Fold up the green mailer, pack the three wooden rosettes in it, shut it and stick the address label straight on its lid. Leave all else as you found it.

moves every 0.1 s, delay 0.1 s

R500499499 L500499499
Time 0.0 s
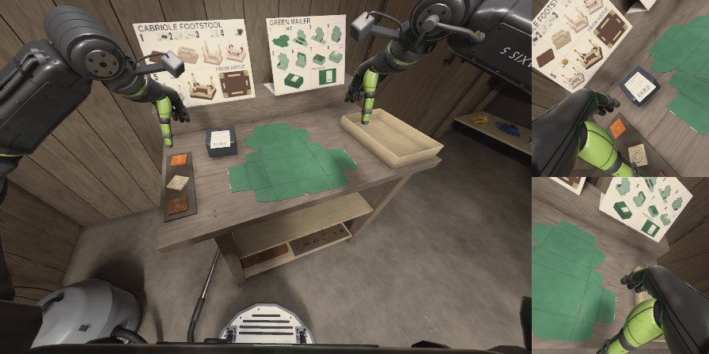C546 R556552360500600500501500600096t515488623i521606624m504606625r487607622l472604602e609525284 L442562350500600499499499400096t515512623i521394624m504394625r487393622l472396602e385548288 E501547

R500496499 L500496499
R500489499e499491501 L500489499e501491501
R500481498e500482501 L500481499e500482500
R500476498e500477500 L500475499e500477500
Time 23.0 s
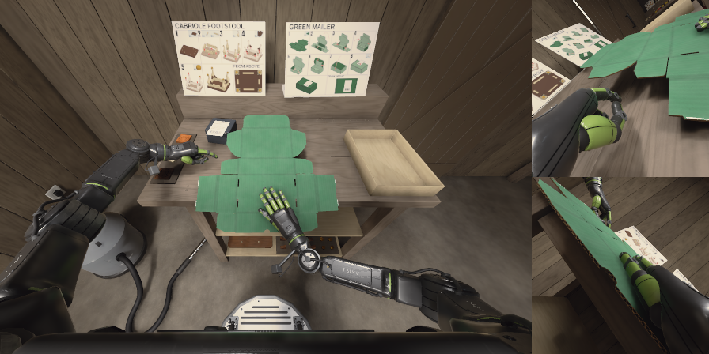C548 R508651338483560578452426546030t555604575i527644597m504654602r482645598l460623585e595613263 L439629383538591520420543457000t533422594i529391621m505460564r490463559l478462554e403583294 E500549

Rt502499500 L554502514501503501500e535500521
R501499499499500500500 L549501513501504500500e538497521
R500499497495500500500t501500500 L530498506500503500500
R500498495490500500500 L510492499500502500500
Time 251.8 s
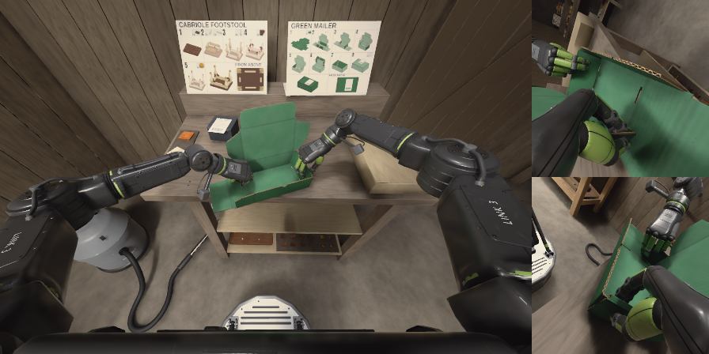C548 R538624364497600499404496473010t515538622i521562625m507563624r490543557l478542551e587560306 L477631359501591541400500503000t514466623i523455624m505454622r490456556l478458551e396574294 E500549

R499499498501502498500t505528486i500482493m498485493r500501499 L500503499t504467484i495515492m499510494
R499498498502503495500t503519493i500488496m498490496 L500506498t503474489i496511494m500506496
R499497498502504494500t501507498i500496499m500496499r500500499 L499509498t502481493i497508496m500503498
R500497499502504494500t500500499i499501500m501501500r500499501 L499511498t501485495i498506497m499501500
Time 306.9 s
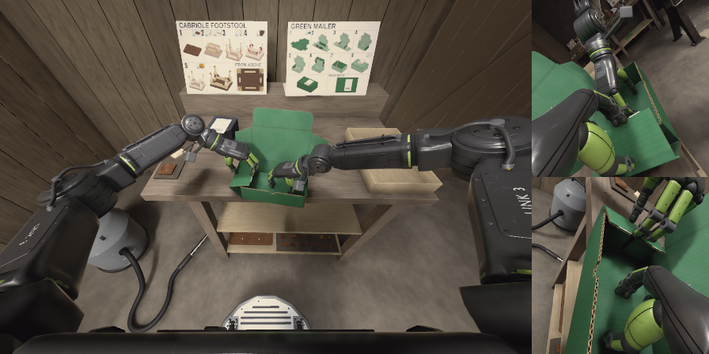C548 R513632352500600501415500553056t514511624i524580625m506583625r490540566l479539560e590546306 L480615357524597499403524509047t509491624i523431625m507427625r491459557l479459552e405573301 E500549

Rt502500501 L498505498500501511500
Ri500505500 L500504498501501516500
L502500499502501517500t501513505i502488505m500490505r500501507l501502506
Rt502501501 L502499499502501518500m500485507e512479511
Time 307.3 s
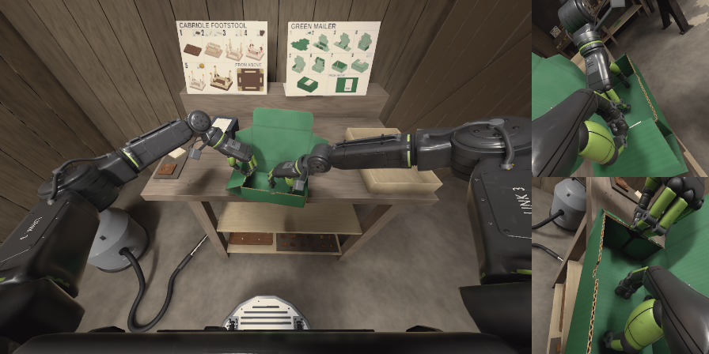C548 R513632352501600501415500553056t514511624i524580625m506582625r490540566l479539560e590546306 L480616357505600500401505510000t516456618i522443621m506443620r490459558l478459553e408568304 E500549

Ri500506500 L502498499501501515500t499519506
Lt499511502m500497501r500500502l500500502
L500499500500500502500t500507501r500500502l500500502
Rt503502500 Lr500500502
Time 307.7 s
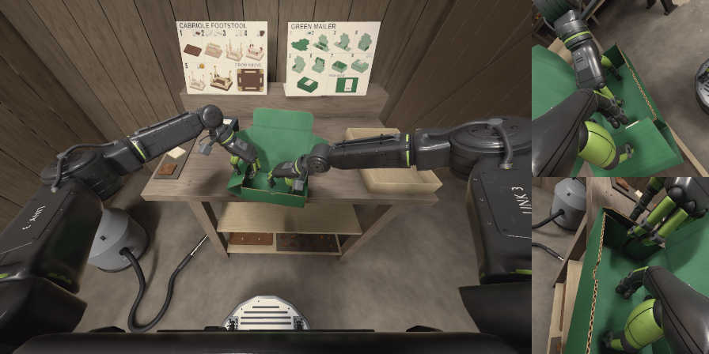C548 R513632352501600501415501553058t514510625i524584625m506582625r490540566l479539560e589546306 L480616357491600501401491511031t515477625i523433625m506431625r490460564l479461558e411563307 E500549

Lt500501500m500501500r500500502
R500499500500500500500
Ri499502500 Lt500498500
R499500500t500501500i500499500 Lt500497499
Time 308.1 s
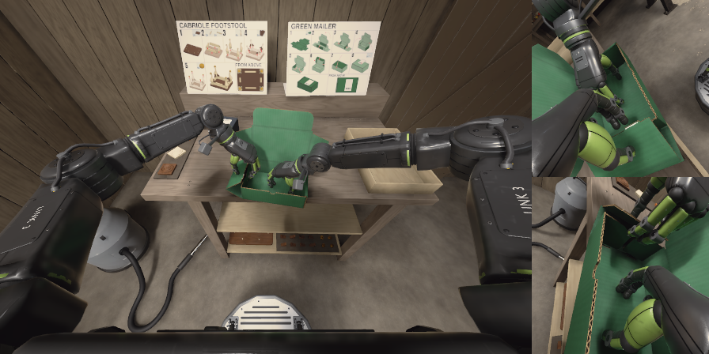C548 R513632352502600500415501553057t517512625i524586625m506582625r490540566l479539560e589546306 L480616356491600501401491511032t515479625i523433625m506432625r490460566l479461559e411563306 E500549

Rt498500500i500497500 Lt500496499
hold
Rt498499500i500498500 Lt500497500
hold
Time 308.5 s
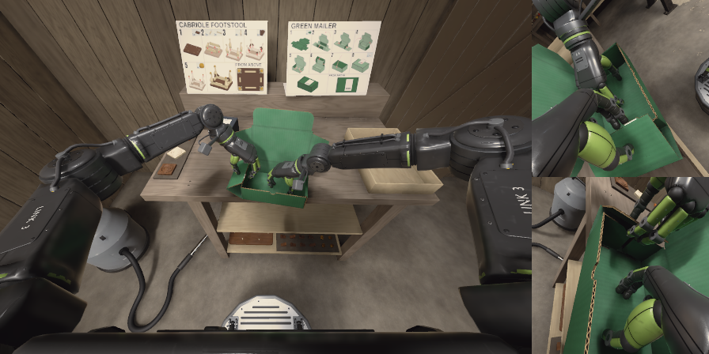C548 R513632352501600500415501553056t516512625i524583625m506582625r490540566l479539560e590546306 L480616356491600501401491511028t515475624i523433625m506432625r490460566l479461559e411563306 E500549

hold
Ri500499500
R502503497t498499500 L501496498500500502500
R504508495 L503491497501500505500
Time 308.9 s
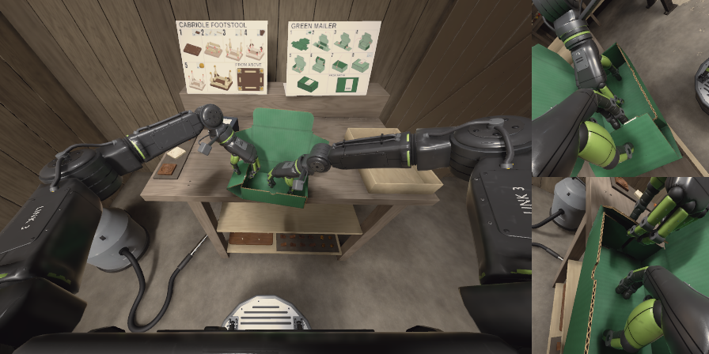C548 R513632352501600501415501553056t515512624i524583625m506582625r490540566l479539560e590546305 L480615356490599501401490511027t515474624i523433625m506432625r490460566l479461559e411563306 E500549

R504510494 L503490497501500505500t500512500i500488500m500488500
R504511495t499498500i500499500 L502494499t501522499i500481500m500482500
Rt500496500 L501498500500500499500t501523499
L501498501500500497500t501518499
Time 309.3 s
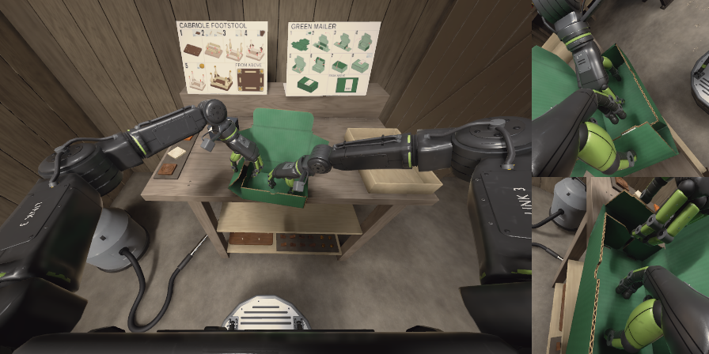C548 R513632352501600501415500553054t514514624i524583625m506583625r490540566l479539560e590546306 L480613356486599502402486511062t515493624i523416626m506416626r490460566l479461559e412561307 E500549

Ri500498501 L501498500500500497500t500502500
Rt501495501 L501499500500500497500t500495501
L501499500500500497500
L501498500499500497500t500495500
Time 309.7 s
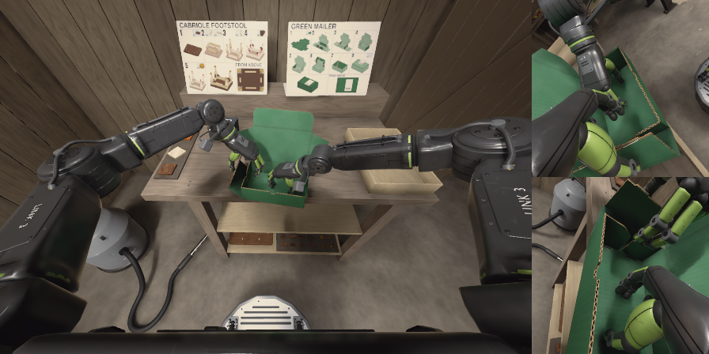C548 R513632352501600501415500553054t514513624i523582626m506583625r490540566l479539560e591546306 L481613356491600502401491511066t515495624i523414625m506414625r490460566l479461559e411562307 E500549

Rt502494500 Lt499496500
L501499499500500498500
Ri501499500 L501499499500500497500t499498500
Rt502494501 L501498500500500497500
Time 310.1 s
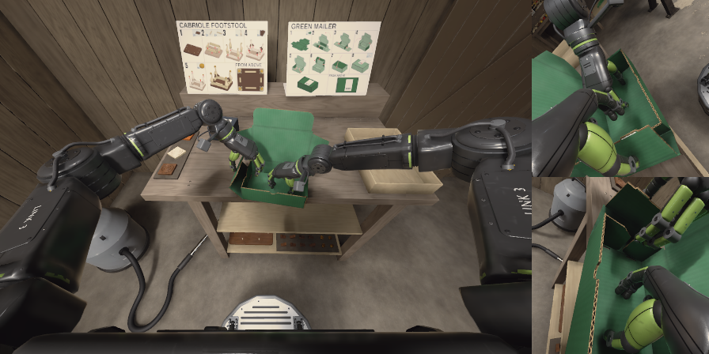C548 R513632352500600501415500553055t514513624i524582626m506583625r490540566l479539560e591546306 L481612356495600501401495511063t515492624i523414625m506414625r490460566l479461559e411563306 E500549

L502498500500500498500
Rt503493501 L505499499500500498500
Ri500500499 L508499499t500499500
L509499499500500499500
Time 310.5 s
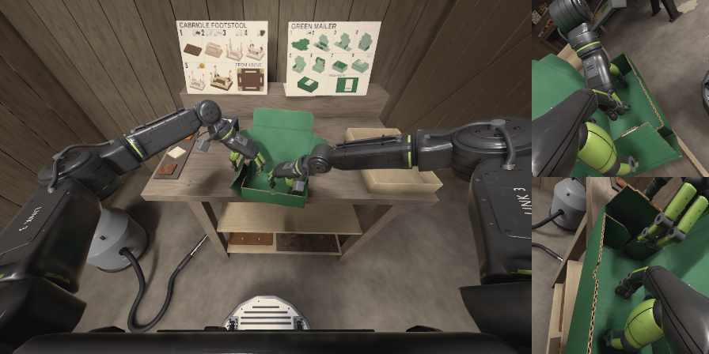C548 R514632352501600501415500553055t514513624i524582625m506583625r490540566l479539560e591546306 L483612356498600501401497511063t515492624i523414625m506414625r490460566l479461559e411564306 E500549

L506498500
Rt503492500 L503499499
L502499499t500499500
R504511496500500501500 Lt500501500
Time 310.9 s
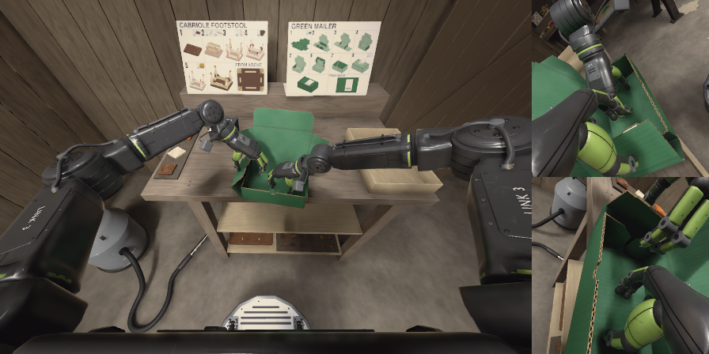C548 R514632352502600501415501553055t514512624i524581625m506583625r490540566l479539560e590546306 L485612356498600501401498511063t515492624i523414625m506414625r490460566l479461559e412564306 E500549

Rt503491500i500501501
hold
L499497501499500497500t500512500i500489500m500488500
L497495502499500491500t501523497i500480499m500480500
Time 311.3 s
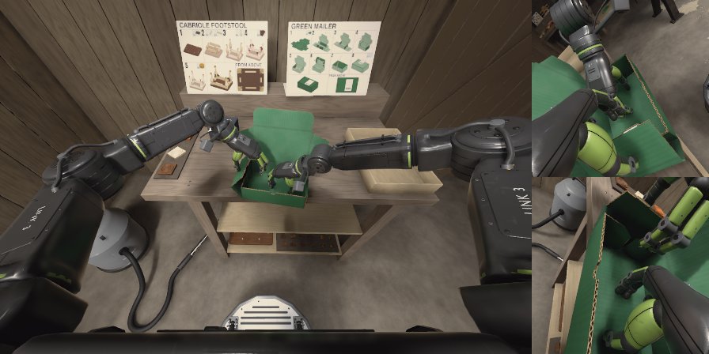C548 R513632352501600501415500552055t515512624i524581625m506583625r490540566l479539560e590546306 L484611356500600500401500511070t515496625i523411626m506411626r490460566l479461559e412564306 E500549

Rt504491500i499501500 L495493503499500488500t500519498
L493493504498500487500t500509499
Rt504491501 L493493504498500487500
Rt504491501i499502500 L493496503499500487500t500498501m500499500
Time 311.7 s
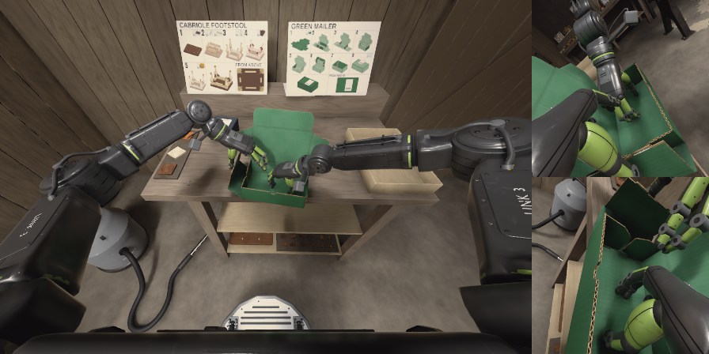C548 R513632352501600501415500552055t514512624i524581625m506583625r490540566l479539560e591546306 L483608358519598498402519511096t515513623i523394624m506394626r490460566l479461559e409569304 E500549

L491498503499500487500
Rt504490500 L489501502498500487500e494511493
R505511495i501501500 L488502501498500487500e495511493
L487503501499500487500e497513494
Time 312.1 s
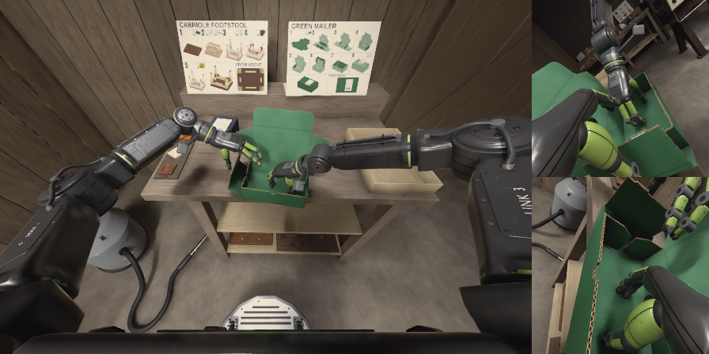C548 R514632352501600501415500552056t515512624i523583625m506583625r490540566l479539560e591546306 L478608359538592496408539510096t515512623i523394624m506394626r490460566l479461559e406574300 E500549

L488503501499500486500
L488503501498500487500
Rt504489500 L488503501498500487500
L489503501499501487500
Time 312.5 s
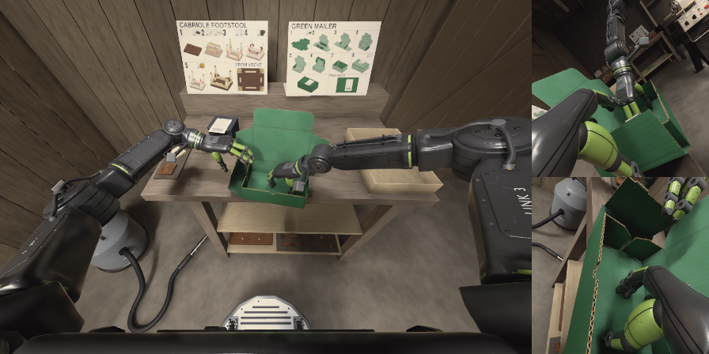C548 R514632352501600501415500552056t515512624i523583625m506583625r490540566l479539560e591546305 L473609360557582494418557509096t515512623i523394624m506394626r490460566l479461559e405580298 E500549

Ri501500500 L492503500499501490500
hold
hold
Rt504489500
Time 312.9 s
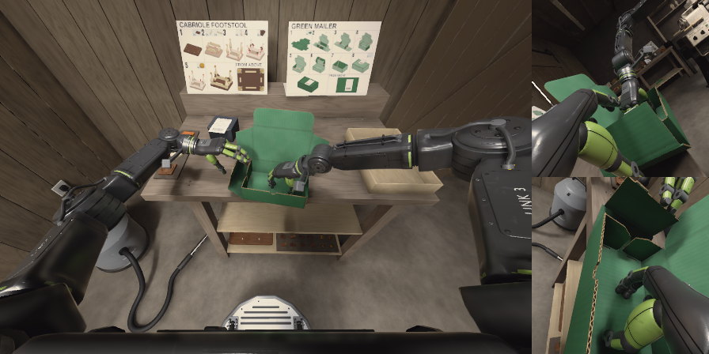C548 R514632352501600501415500552056t515512624i524583625m506583625r490540566l479539560e591546305 L471610360564576493424564509096t515512623i523394624m506394626r490460566l479461559e407582297 E500549

L501499499
Ri500499500 L500506499500500499500
Rt504488500 L500520500500500497500
L504522499499500497500
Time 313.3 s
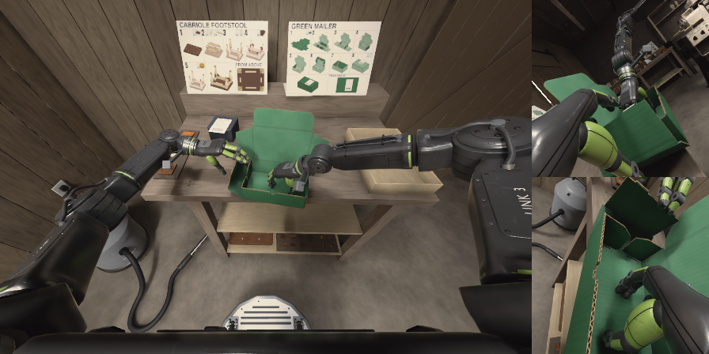C548 R514632352501600501415500552057t515511624i524583625m506583625r490540566l479539560e591546306 L471614360566575493425566509096t515512623i523394624m506394626r490460566l479461559e409584298 E500549

L512510498499500497500
L518499497500500498500
Rt504490500 L520497496500500498500
Ri499499500 L517497497500500498500
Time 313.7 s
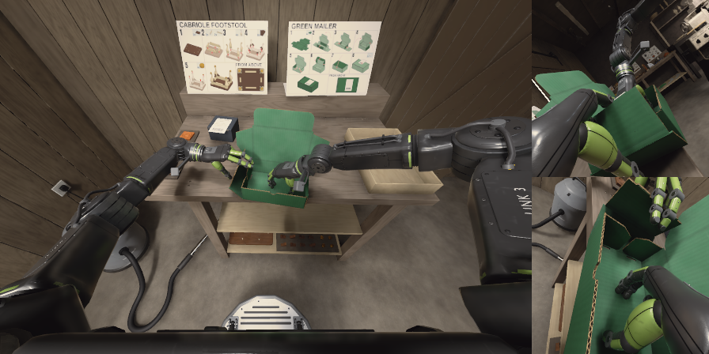C548 R514632352501600501415500552057t515511624i524583625m506582625r490540566l479539560e591546305 L477617360569572492428569508096t515512623i523394624m506394626r490460566l479461559e412587298 E500549

Ri499499501 L511495498500500498500e502499502
L506493499500500498500t500496501i500502501m500501500
L504493498500500498500t500490503i500505502m500505501r500500498l500500499
Rt502494500 L506494498500500498500t500480504i500510503m500510501r500500497l500500497
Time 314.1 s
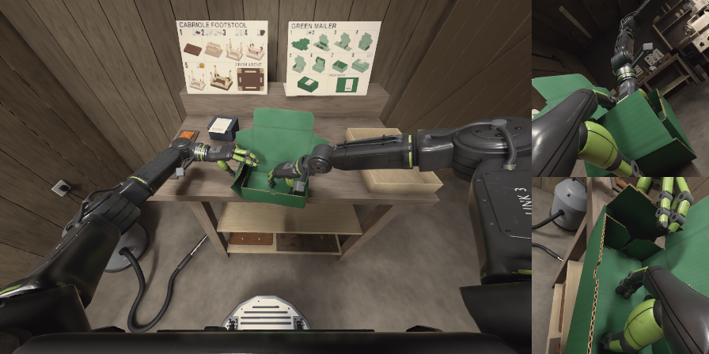C548 R514632352500600502415500552060t517507624i523583626m506582625r490540566l479539560e591546305 L480614359571570492430571508096t515509624i523396625m506395626r490460566l479461559e412587298 E500549

Rt502495501 L506496498t501470503i500515503m500515500r500500497
Rt501496501i500499500 L507497498t501472502i499512502m500513500r500500497l501499497
Rt501497500 L507497498t501473500i499512502m500510500r500500497
Rt501498500i501499499 L508497498t501474500i499513502r500500497l501499498
